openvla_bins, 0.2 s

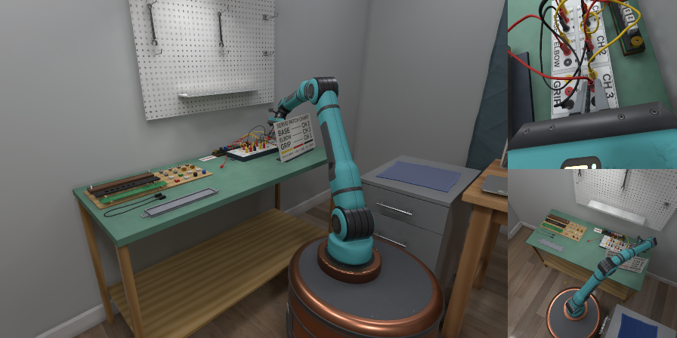R 101 -208 1823, -45 87 -20, -72 -22 66, 10. Base. Camera 1252, -2 -94 -34

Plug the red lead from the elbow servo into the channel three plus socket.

127 130 128 131 129 126 0 128 128 128
